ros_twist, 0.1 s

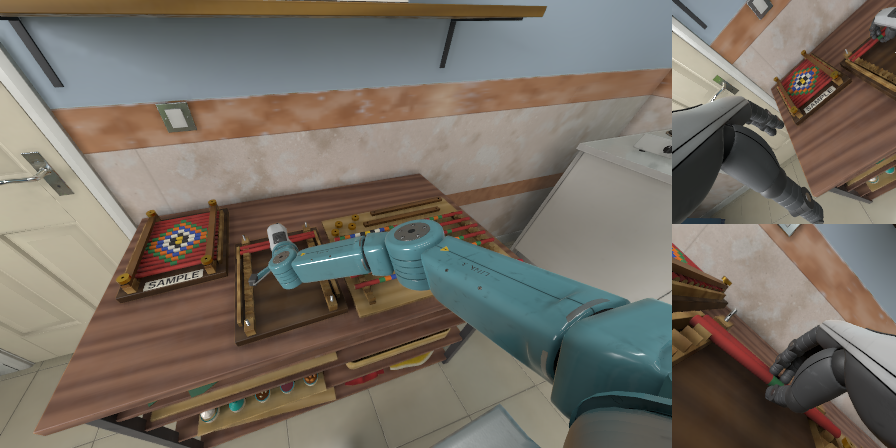R 686 -54 851, 55 -5 -83, 83 -5 56, 11, tips 15 33 124, 24 59 125, 6 59 125. L 367 336 1105, 0 0 -100, -100 0 0, 96, tips 15 12 123, 21 -106 124, 4 -106 125. Base. Head -22 41. Camera 147 -31 1370, 70 -28 -65, -37 -93 0

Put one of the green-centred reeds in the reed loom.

right_twist: {linear: {x: 0.000, y: 0.000, z: 0.000}, angular: {x: 0.00, y: 0.00, z: 0.00}}
right_gripper: {position: 0.017}
right_thumb: {thumb_x: 0.000, thumb_y: -0.022, thumb_z: 0.000}
right_index: {index_x: 0.000, index_y: 0.029, index_z: 0.000}
right_middle: {middle_x: -0.003, middle_y: 0.024, middle_z: 0.000}
left_twist: {linear: {x: 0.000, y: 0.000, z: 0.000}, angular: {x: 0.00, y: 0.00, z: 0.00}}
left_gripper: {position: 0.096}
left_thumb: {thumb_x: 0.000, thumb_y: 0.000, thumb_z: 0.000}
left_index: {index_x: 0.000, index_y: 0.000, index_z: 0.000}
left_middle: {middle_x: 0.000, middle_y: 0.000, middle_z: 0.000}
cmd_vel: {linear: {x: 0.000, y: 0.000}, angular: {z: 0.00}}
head: {pan: 0.00, tilt: 0.00}
